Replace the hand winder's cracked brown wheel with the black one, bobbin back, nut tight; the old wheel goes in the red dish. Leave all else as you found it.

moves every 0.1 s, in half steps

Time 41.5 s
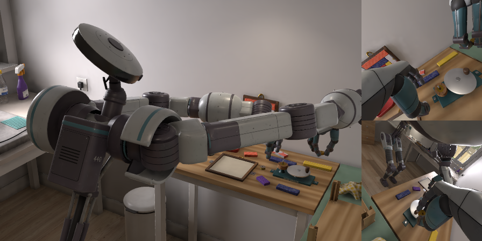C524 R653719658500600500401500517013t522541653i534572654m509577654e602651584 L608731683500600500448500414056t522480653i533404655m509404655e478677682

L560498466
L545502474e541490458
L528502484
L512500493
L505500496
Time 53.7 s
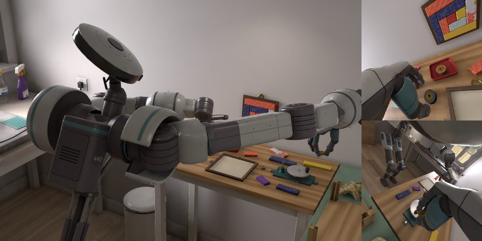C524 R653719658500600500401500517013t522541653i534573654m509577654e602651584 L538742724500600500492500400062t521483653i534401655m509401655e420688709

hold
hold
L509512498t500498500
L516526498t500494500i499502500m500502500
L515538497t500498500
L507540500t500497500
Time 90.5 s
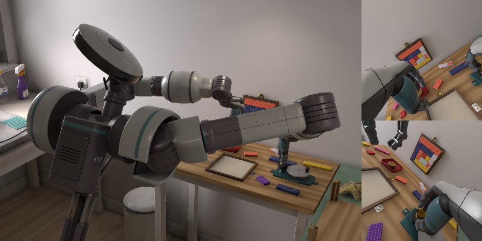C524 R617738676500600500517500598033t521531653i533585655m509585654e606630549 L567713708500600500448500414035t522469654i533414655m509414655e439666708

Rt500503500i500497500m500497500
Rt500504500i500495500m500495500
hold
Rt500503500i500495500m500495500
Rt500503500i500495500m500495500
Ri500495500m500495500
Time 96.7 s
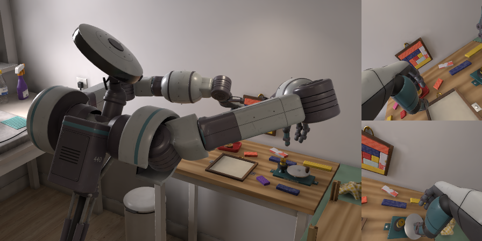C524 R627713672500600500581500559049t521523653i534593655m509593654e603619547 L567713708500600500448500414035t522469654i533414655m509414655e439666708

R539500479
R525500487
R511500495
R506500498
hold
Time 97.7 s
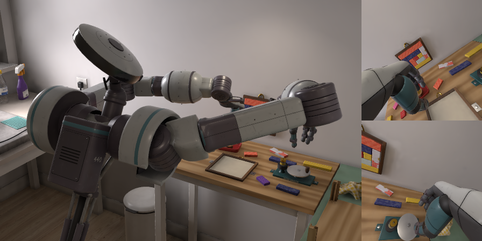C524 R632713669500600500581500559050t521523653i534593655m509593654e604620544 L567713708500600500448500414035t522469654i533414655m509414655e439666708

hold
hold
hold
hold
hold
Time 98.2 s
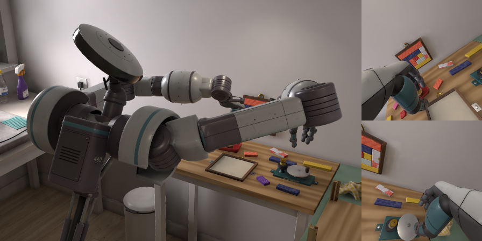C524 R632713669500600500581500559050t521523653i534593655m509593654e604620544 L567713708500600500448500414035t522469654i533414655m509414655e439666708

done
